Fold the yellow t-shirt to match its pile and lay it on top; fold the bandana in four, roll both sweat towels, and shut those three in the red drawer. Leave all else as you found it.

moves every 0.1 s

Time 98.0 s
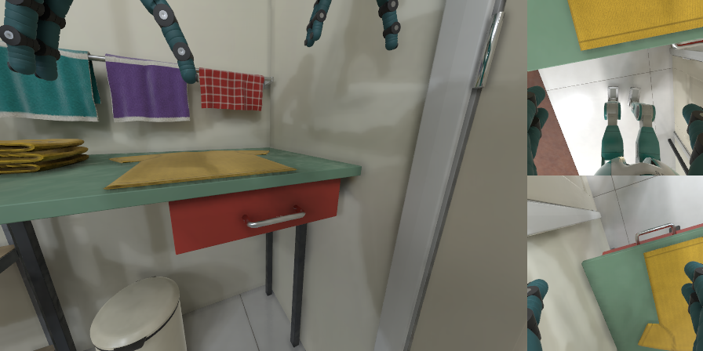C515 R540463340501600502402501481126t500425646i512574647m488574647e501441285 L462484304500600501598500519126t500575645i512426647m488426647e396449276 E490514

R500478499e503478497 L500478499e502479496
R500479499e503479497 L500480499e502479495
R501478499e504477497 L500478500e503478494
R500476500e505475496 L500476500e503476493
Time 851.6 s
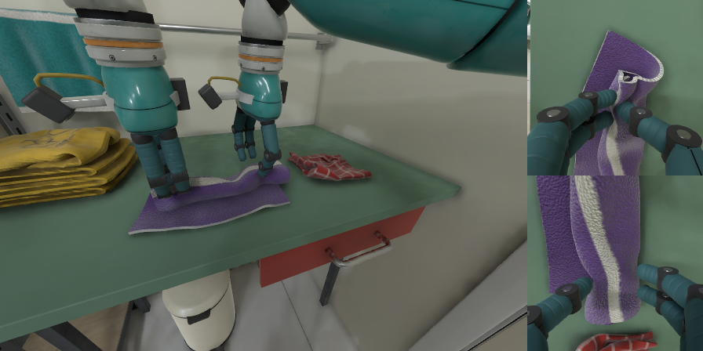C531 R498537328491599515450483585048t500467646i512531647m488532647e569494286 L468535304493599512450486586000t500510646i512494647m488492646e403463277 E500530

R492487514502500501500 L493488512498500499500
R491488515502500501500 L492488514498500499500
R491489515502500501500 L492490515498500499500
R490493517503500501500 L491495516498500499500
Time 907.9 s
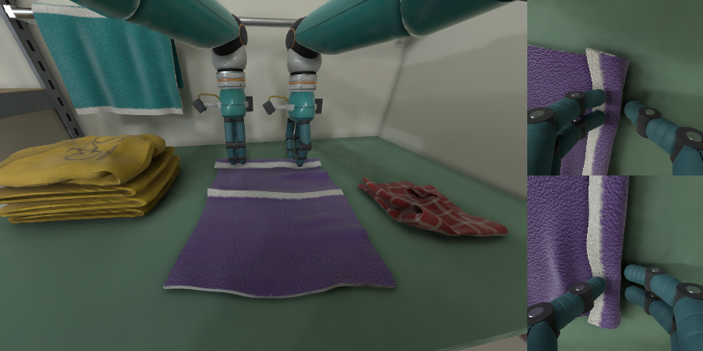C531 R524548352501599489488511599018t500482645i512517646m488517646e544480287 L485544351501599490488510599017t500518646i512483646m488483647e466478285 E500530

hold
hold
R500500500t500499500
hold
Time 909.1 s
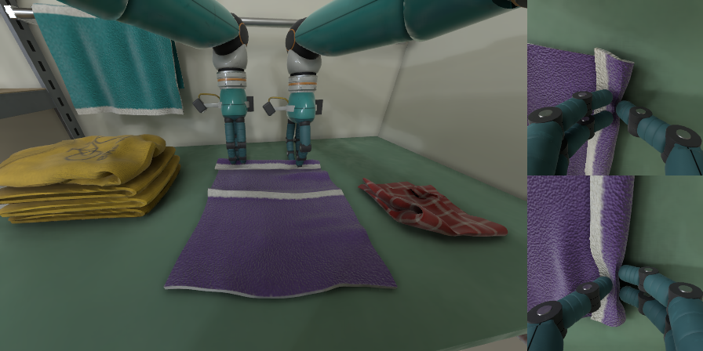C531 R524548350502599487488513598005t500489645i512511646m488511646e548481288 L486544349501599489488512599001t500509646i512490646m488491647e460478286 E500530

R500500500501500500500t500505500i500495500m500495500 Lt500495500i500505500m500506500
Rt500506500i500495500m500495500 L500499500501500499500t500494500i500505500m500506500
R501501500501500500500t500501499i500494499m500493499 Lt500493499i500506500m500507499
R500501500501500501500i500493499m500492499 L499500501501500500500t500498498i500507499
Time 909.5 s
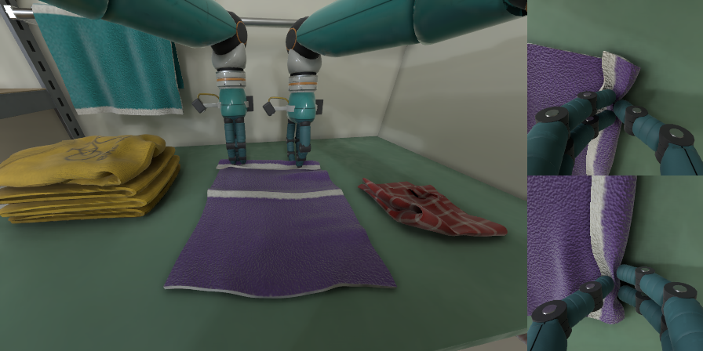C531 R524548350502599489488512599002t500490647i512509648m488509648e551482288 L485544349502599490488510599000t500507647i512493648m488494649e455477287 E500530

R500501500501500501500i500492499m500492499 Lt500495498i500503499m500505498
R500500500501500500500i500492499m500492499 L500500500501500500500t500490496i500506497m500508496
Rt500509497i500495497m500495497 Lt500485494i500508496m500511495
Rt500514495i500493496m500492496 Lt500483492i500510495m500513494
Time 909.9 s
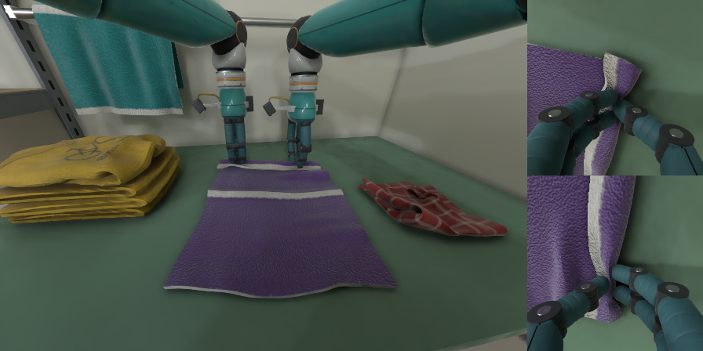C531 R524548350501599490487510599002t500486647i512505648m488505648e553482288 L485544349501600491488509599000t500507647i512494648m488495648e453477287 E500530

R500501500t500518493i500490495m500489494
hold
R500501501501500500500 L500500501501500500500
R500501502506500501500 L501500502506500501500
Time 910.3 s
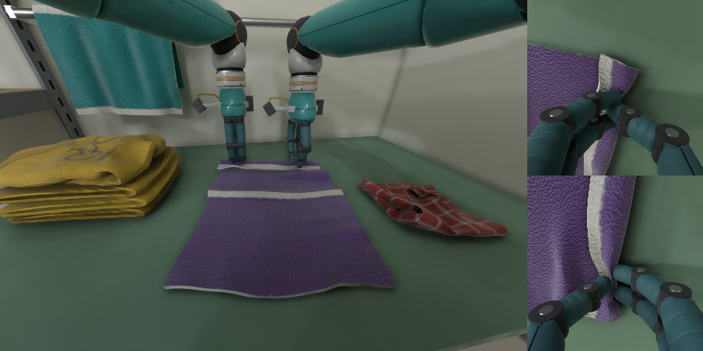C531 R524548350501600490487510599001t500488647i512506648m488506648e554483288 L485544349501600492488508599000t500500644i512497646m488499647e453477287 E500530

R500500502512500502500 L501501502511499502500t500491496
R500499503515500502500 L501500501514499502500
R500499504515500502500i500489495 L500498500515500502500
R499497504516500502500 L500496499515500501500
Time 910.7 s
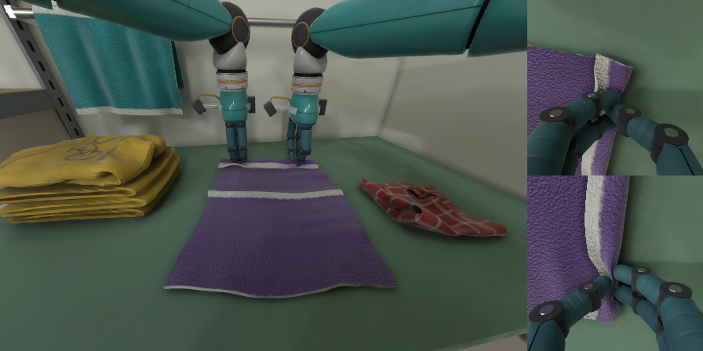C531 R523547352499600510487490599001t500489647i512506648m488507648e570487288 L485544350498599511487489599000t500500645i512497646m488499647e439475288 E500530

R499496504516500502500 L501496499515500501500
R500496502516500503500 L501496498515500502500e481488499
R501496499516500503500e527503494 L501496497516500502500
R501497498516500502500 L501497497516500501500
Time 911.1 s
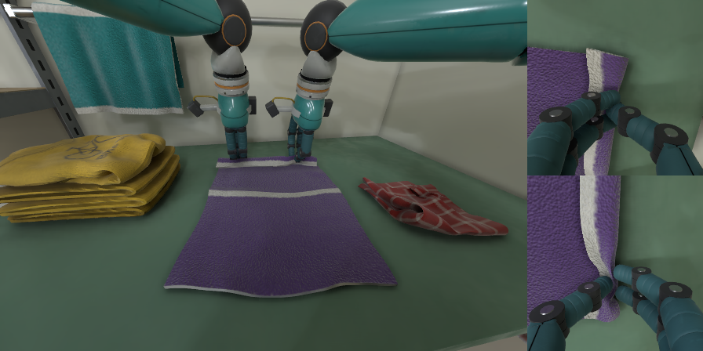C531 R523545353496594533488466593001t500489647i512507648m488507648e582489285 L485543349495594534488466593000t500500645i512497646m488499647e430470287 E500530

R500496499516500502500 L501496497516500501500
R500500497515500502500 L500500495515500502500t500505501i500499500m500497500
R500499496515500502500 L501500495515500502500
R500499495516500502500 L501499495515500502500
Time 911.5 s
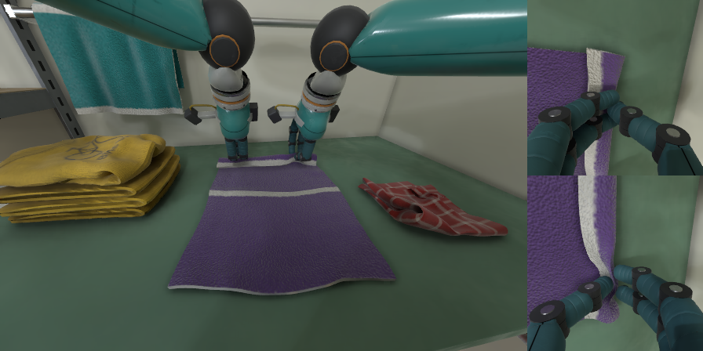C531 R523544353493583555490445583000t500490646i512507648m488508648e591492282 L486541348493583555489444582000t500502645i512496646m488498646e426469286 E500530

R501500494516500502500t500514494 L501500493515500502500i500501500m500499500
R501502492512500502500 L500502492512500501500t500503500
R501503492508500501500 L501503492508500501500m500498500
R500503495504500501500 L501502495504500501500
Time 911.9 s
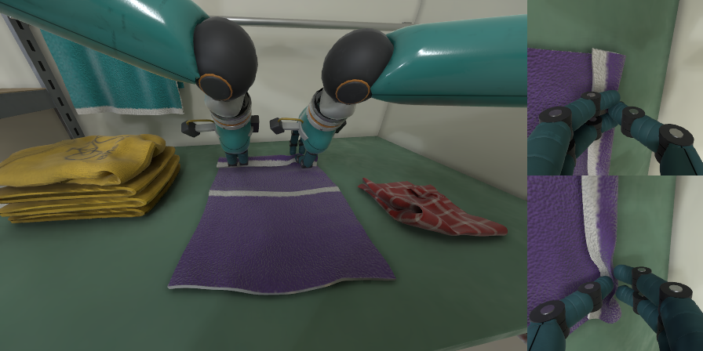C531 R524544350491572569491430571000t500490646i512507648m488508648e596497278 L486542346491571569491430571000t500503644i512497646m488498646e426471286 E500530

R500502498 Lt500501500m500498500
Lm500499500
R500500500 L500501500
Lm500498501
Lt500502500
L500499500498500500500t500503500i500499500m500497501
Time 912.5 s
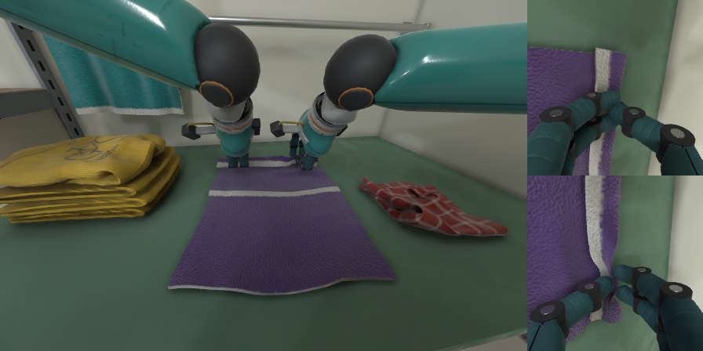C531 R524544350491571570492430570000t500490646i512507648m488508648e596498277 L486542345491571570491429570000t500503643i512497646m488498645e426471286 E500530

L499495501492500499500t500508501i500494500m500492501
L499493503486500498500t500515502i500487501m500485502
L500493505484500498500t500517502i500485501m500483502
L500496505485500498500t500511501m500489501
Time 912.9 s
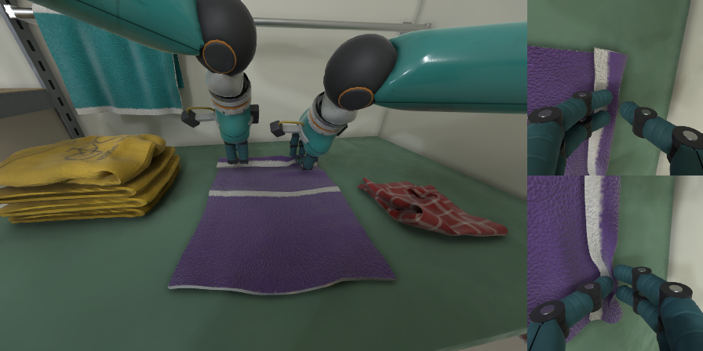C531 R524544350491571570491430570000t500490646i512507648m488508648e596497277 L486540346492582557490443581013t500516645i512487647m488486647e426468286 E500530

L499497505485500498500t500504500i500495500m500495500
L499499506484500498500
L499500508484500498500t500499500m500501499
L499501509485500499500
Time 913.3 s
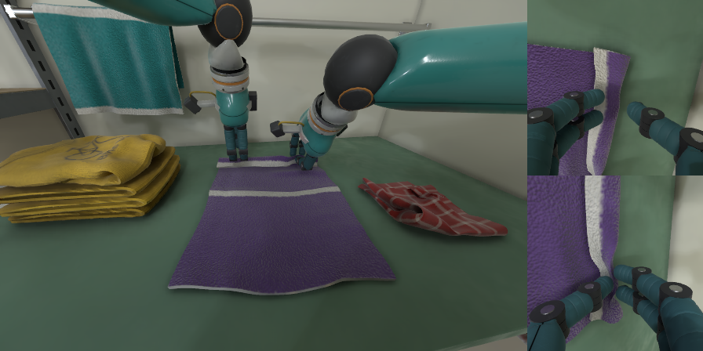C531 R524544350491571570491430571000t500490646i512507648m488508648e596498277 L486539348495593536488464592021t500520645i512482647m488481647e429467287 E500530

L498501510485500499500i500501500m500501500
L499501509485500498500
L499502508485500498500
L499504506486501499500t500499501m500501500
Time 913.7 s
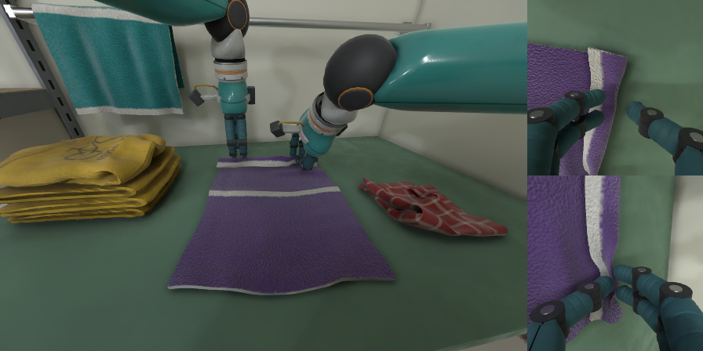C531 R524544350491571570491430571000t500490646i512507648m488508648e596498277 L485540351498599514487486598020t500519645i512483647m488482647e438471288 E500530

L499506503488501499500
L499508502491500499500
L499510501494499499500
L499511500496500500500
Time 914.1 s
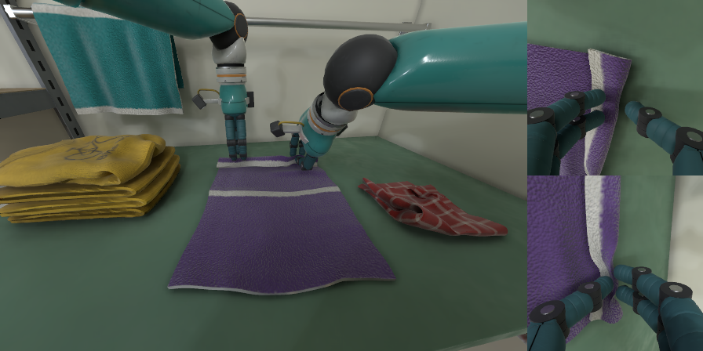C531 R524544350491571570491430571000t500490646i512507648m488508648e596498277 L485543352501600499487501599018t500518646i512483647m488483647e450475288 E500530

L499511500498500500500
L500509500499500500500
L500505500
hold
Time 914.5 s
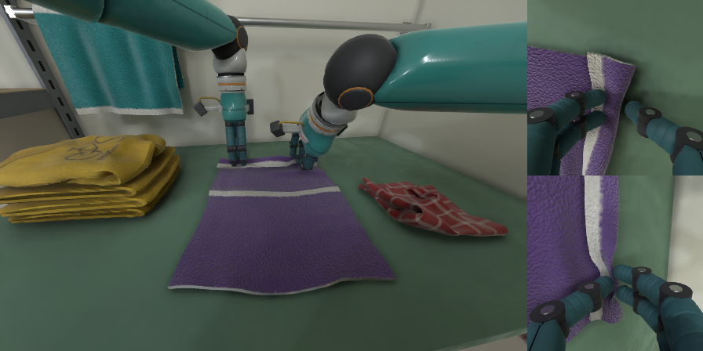C531 R524544350491571570491430570000t500490646i512507648m488508648e596497277 L485546352501600496487504599018t500518646i512483646m488483647e454478287 E500530

hold
L500502499t500494499i500504500m500505500
L500502498499500500500
L500502498498500500500t500495500i500504501m500505500
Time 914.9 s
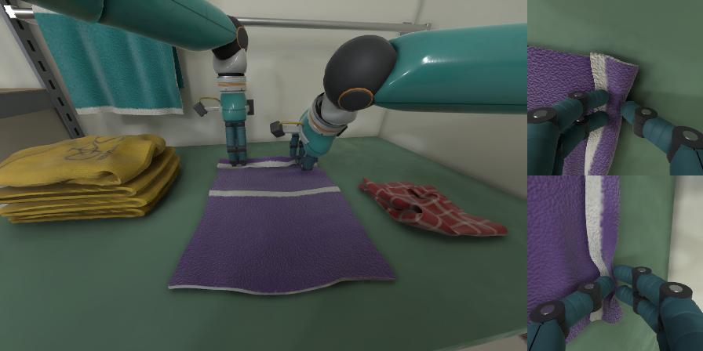C531 R524545350491571570491430571000t500490646i512507648m488508648e596498278 L485546351501600495488505599010t500514645i512486646m488487646e453478287 E500530

L500502498498500500500t500496500i500504500m500505500
L500502498t500496500i500504500m500505500
Lt500495500i500504500m500505500
L500502500t500495500i500504500m500505500
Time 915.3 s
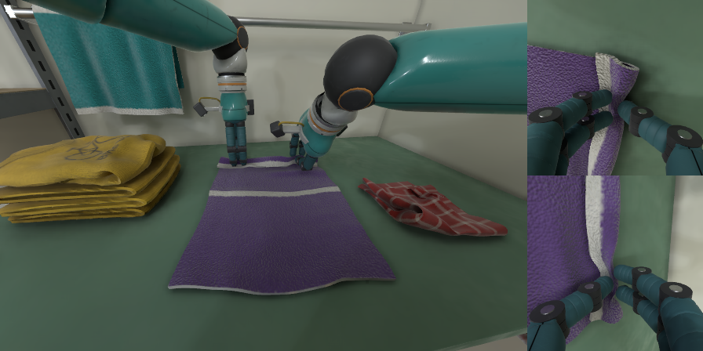C531 R524545350491571570491430571000t500490646i512507648m488508648e596498277 L486546351501600494488507599004t500511646i512489647m488491647e454478287 E500530

Lt500494499i500505500m500505500
Lt500499499i500506500m500506500
Li500502499m500507499
Lt500495498i500503498m500504498
Lt500490496i500506497m500505497
Lt500486495i500509497m500508496
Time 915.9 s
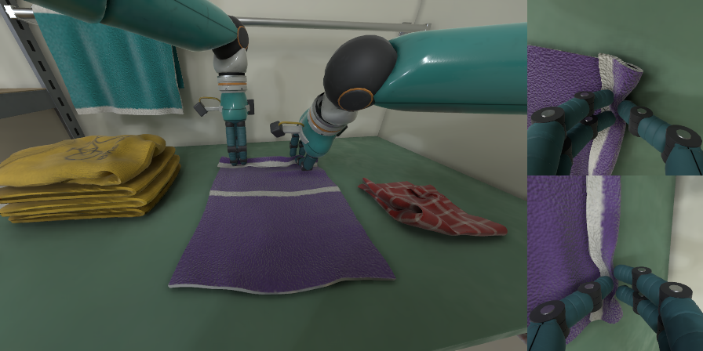C531 R524545350491571570491430571000t500490646i512507648m488508648e596498278 L486546351501600493488507599001t500511646i512491647m488494647e454478287 E500530

Lt500485494m500510496
Li500510496
hold
L499502501
L500499501505499501500
L500497500510499501500
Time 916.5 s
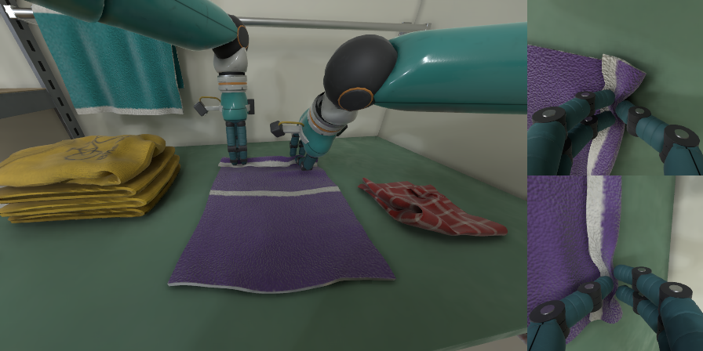C531 R524545350491571570492430571000t500490646i512507648m488508648e596498277 L486546351500600496487504599000t500509646i512492646m488494647e451477288 E500530

L499495499512500501500e462486503
L500494499514500502500
L501494498515500502500i500508497
L501495498515500501500
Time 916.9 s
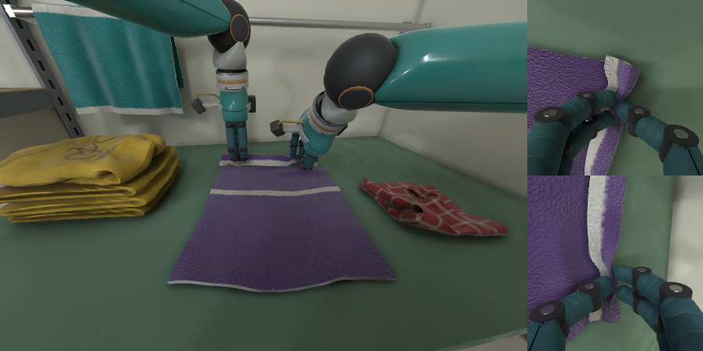C531 R524544350491571570492430570000t500490646i512507648m488508648e596497278 L485543351497599517487483598000t500508646i512493646m488493647e437471288 E500530

L500496498515500501500
L500497498515500501500
L501497498515500502500
L501498497515500502500
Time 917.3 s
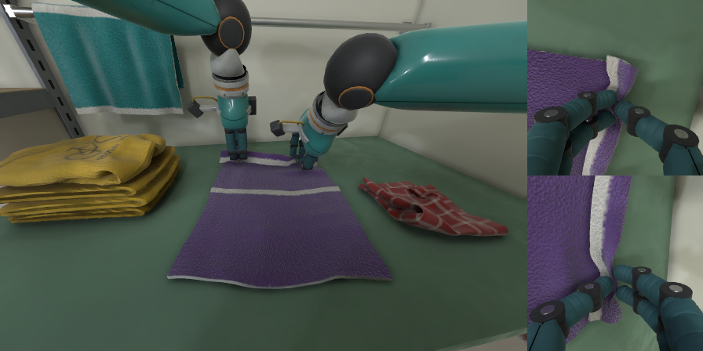C531 R524544350491571570491430570000t500490646i512507648m488508648e596497278 L486542350495592539488461591000t500509646i512493646m488494647e430468287 E500530

L501498496515500502500
L501499495515500501500
L500500494515500501500
L500501493514500502500
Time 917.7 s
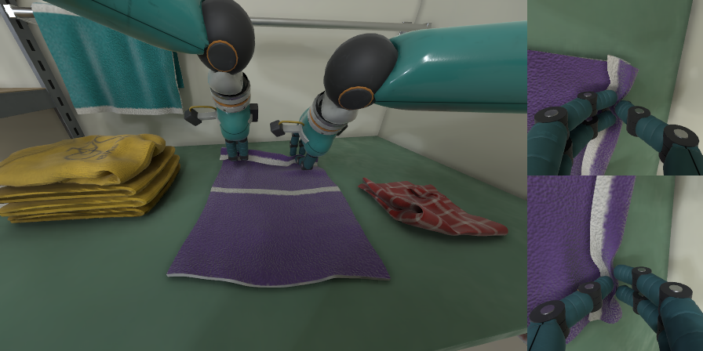C531 R524544350491571570491430570000t500490646i512507648m488508648e596497278 L486541348493580559490440580000t500509646i512494646m488494647e427467286 E500530

L501501493513500502500e502501500
L502502492509500501500
L502502493505500500500
L500503496
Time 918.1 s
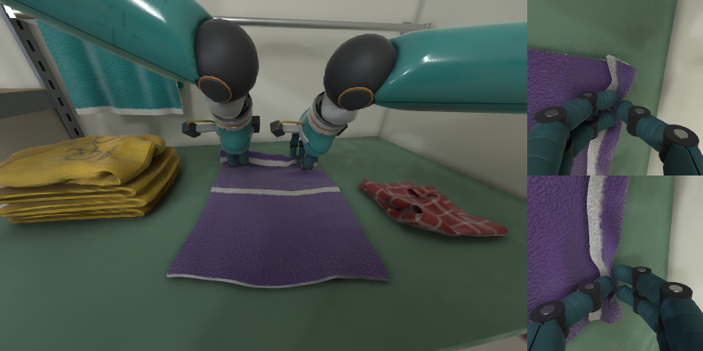C531 R524544350491571570492430570000t500490646i512507648m488508648e596497277 L486542346491571570491430570000t500509646i512494646m488494647e427468286 E500530

hold
hold
R500502500502500500500 L500503501502500501500
R500505500503500500500 L500505500503500501500
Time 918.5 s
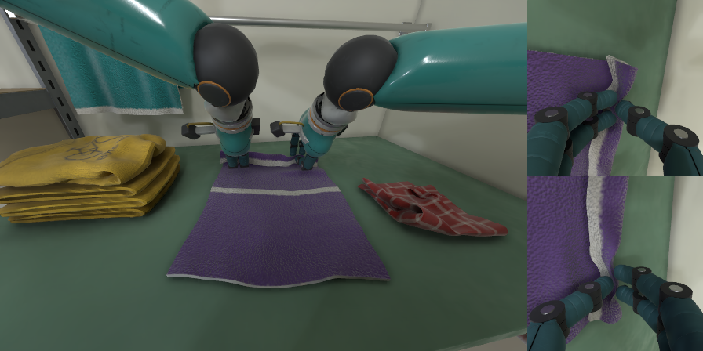C531 R524545350491570571491429570000t500490646i512507648m488508648e596498277 L486542346491570571491428569000t500509646i512494646m488494647e427469286 E500530

R500505497503500500500 L500505498502500500500
R500502495 L500502496
R501501494 L500501494
R501501494499500500500 L501501493
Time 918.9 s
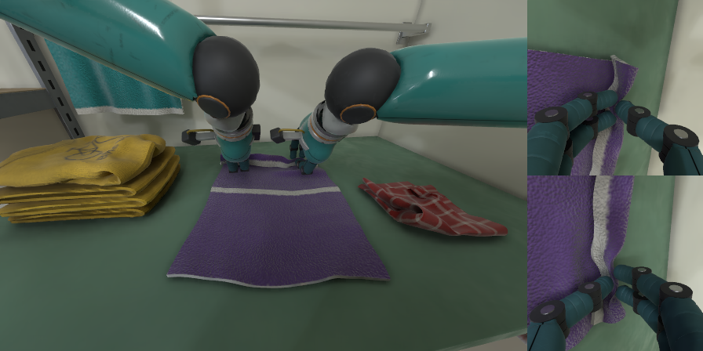C531 R524546348491568573491427568000t500490646i512507648m488508648e597500276 L486543344491568572491427568000t500509646i512494646m488494647e427470286 E500530

R501501494498500500500 L501501494498500500500
R501500494496500500500e502494502 L501500494496500500500
R501500494495500499500 L501499494496500500500
R501500494496500499500 L501500494496500499500
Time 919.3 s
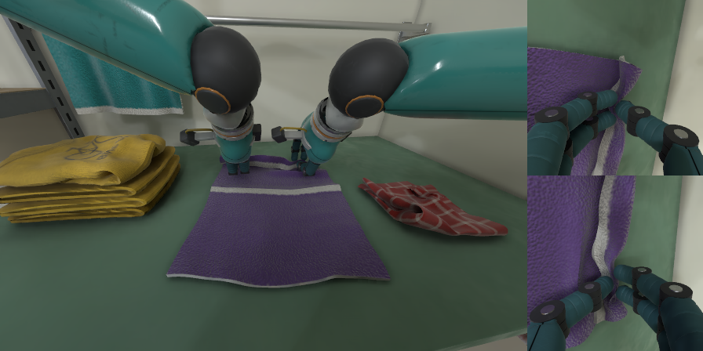C531 R524546345491572569491430571000t500490646i512507648m488508648e598498277 L487543341491572569491430571000t500509646i512494646m488494647e427469286 E500530

hold
R500500499499500500500 L500500499
hold
hold
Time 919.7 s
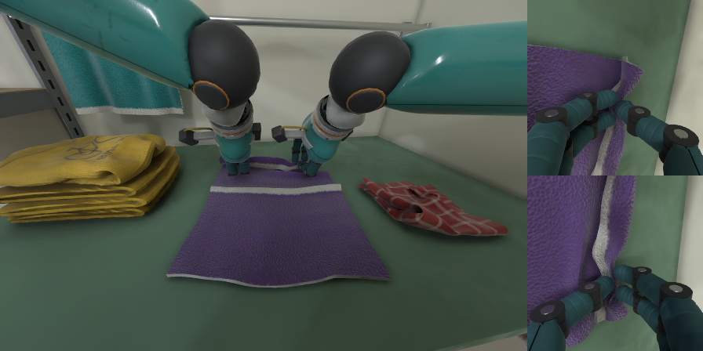C531 R524546344492573568491432573000t500490646i512507648m488508648e598497277 L487543340492573568491432572000t500509646i512494646m488494647e426469286 E500530

R500500498499500500500 L500500498498500500500
R500500496497500500500 L501500496497500500500
R501500496496500500500 L501500495497500500500
R501500497497500499500 L501500495497500500500
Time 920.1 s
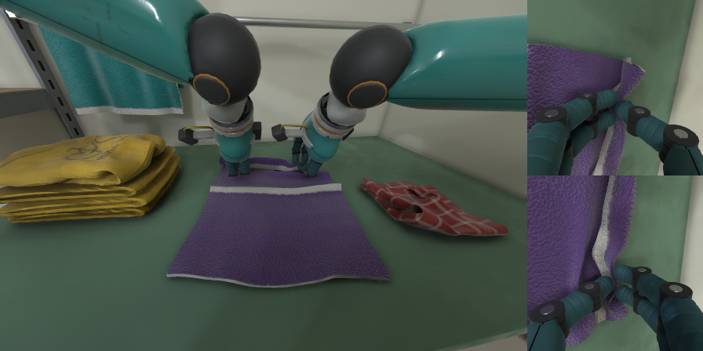C531 R524546343491576565491435575000t500490646i512507648m488508648e598497277 L487544339492575565491434575000t500509646i512494646m488494647e426468286 E500530

R501500498 L500500497
R500500499499500500500
hold
L500500500
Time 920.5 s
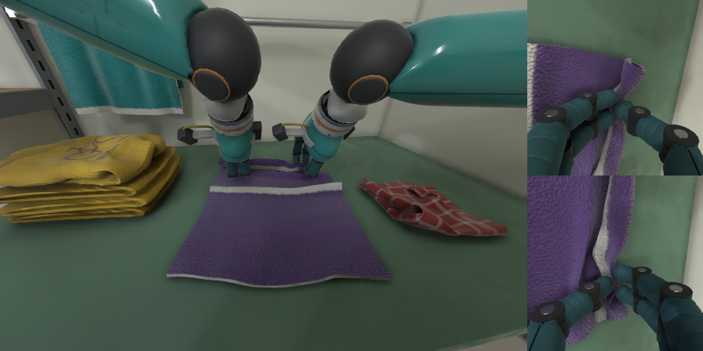C531 R525546342492577564491436576000t500490646i512507648m488508648e598496277 L487544338492576564491435576000t500509646i512494646m488494647e426468286 E500530

Rm500487494 L500500500499500500500
R500500500498500500500t500509496i500493496m500492496 L500498500498500500500t500492495i500503498m500505497
R500499499496500499500t500500498i500502498m500501498 L500497499496500499500t500501498i500496500m500497499
R500497498492500499500t500494499i500508498m500507498 L500495498492500499500t500507499i500491500m500491499
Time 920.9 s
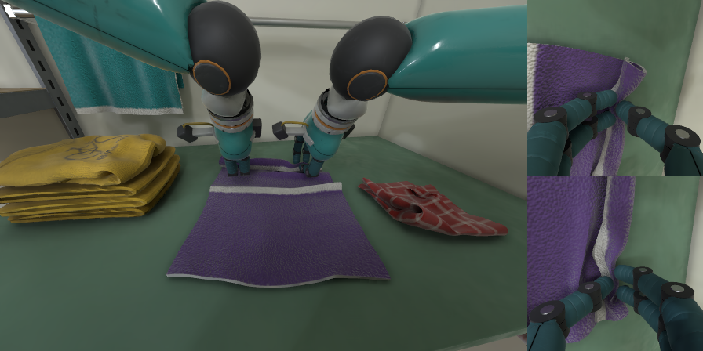C531 R525546342492579561490438578002t500490646i512508648m488509648e598496278 L487543337492578562490438578000t500510646i512493646m488494646e426467286 E500530

R500495498488500499500t500493500i500508499m500507499 L500494498488500499500t500508500i500491501m500490500
R501492498488500498500t500494500i500507500m500507499 L500491499488500499500
R500490499490500498500t500498500i500503500m500503500 L500490499490500499500t500502501m500497501
R500489499491500499500 L500489499491500499500i500499500
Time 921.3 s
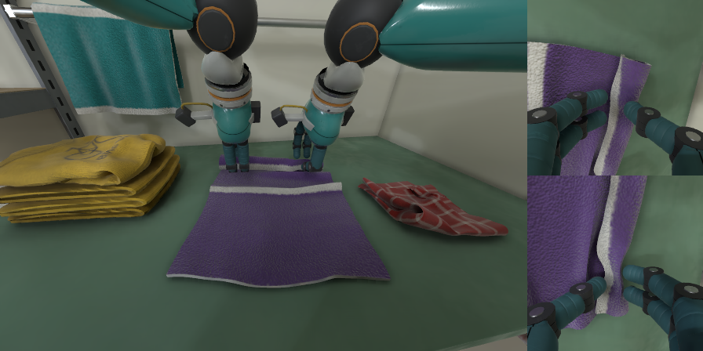C531 R525543341494588548489452587016t500483645i512516646m488516646e595491280 L487540336493588548489452587015t500517646i512485646m488484646e425463286 E500530

R500489500491500499500 L500490499491500499500
R500492504494500499500 L500492504494500499500
R499495508496500500500 L499495509496500499500t500500499
R499497510497500500500 L499496510
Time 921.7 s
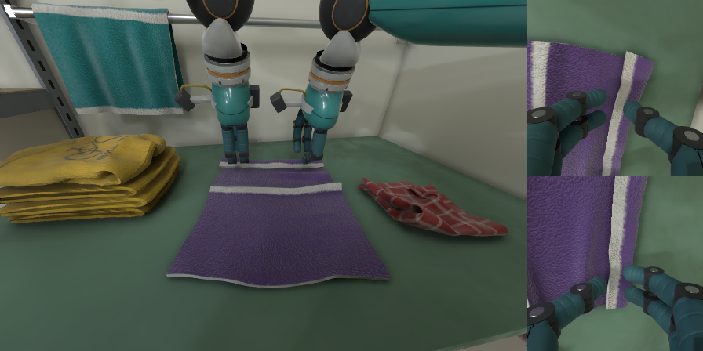C531 R525539342495592539489461591016t500483645i512516646m488516647e592488282 L487536338495592539488461591015t500517646i512484646m488484647e425462286 E500530

R499496510 L499497510498500500500
R499498506499500500500 L499498506
hold
hold
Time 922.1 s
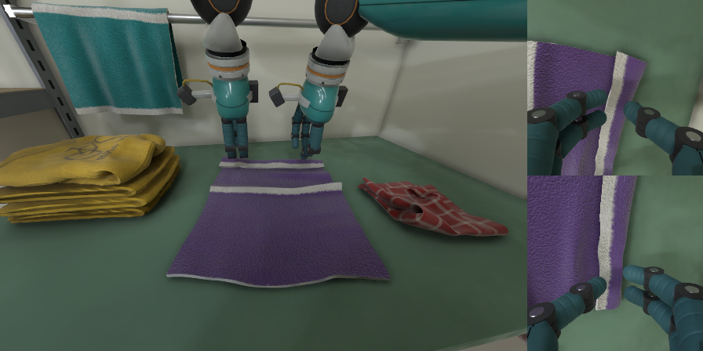C531 R524538345495593537489463592016t500483645i512516646m488516647e590487283 L487535340495593537488463592015t500517645i512484646m488484647e426462286 E500530

hold
R501500494495500499500t500491500i500509500m500509500 L501500494495500499500t500509500i500491500m500491499
R502500488491500498500t500483500i500517500m500517500 L502500488490500499500t500517500i500483500m500483499
R502500486489500498500t500476500i500524500m500523500 L502500486489500499500t500524500i500477500m500477500
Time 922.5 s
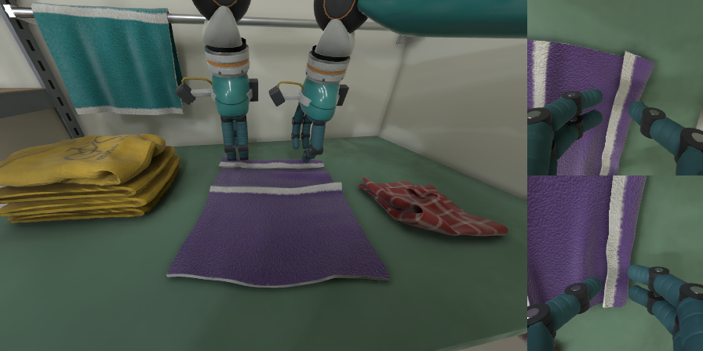C531 R525538342496595531488469594031t500475646i512523646m488523647e589486284 L487535338496595530488469594031t500525645i512477647m488477646e426462286 E500530

R502501485488500499500t500474500i500526500m500526500e496494503 L501501485489500499500t500526500i500474500m500473500
R502500485488500499500t500475500i500526500m500526500 L501501486489500499500t500526500i500473500m500473500
R502500486489500498500 L502501486488500499500t500517500e502500500
R501501486489500498500 L502501486488500498500
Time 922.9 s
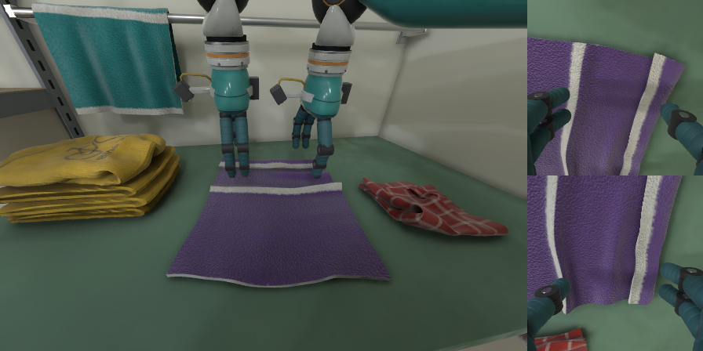C531 R525538335498599514488486598091t500445646i512553647m488553647e587484285 L488536331498599514487486598092t500555646i512446647m488446647e427463286 E500530

R502501487489500499500 L501501486489500499500
R502505490492500499500 L500506489492500499500i500499500m500499500
R501510493496500499500t500499500 L501510493
R500513493497500500500 L501512494498500500500
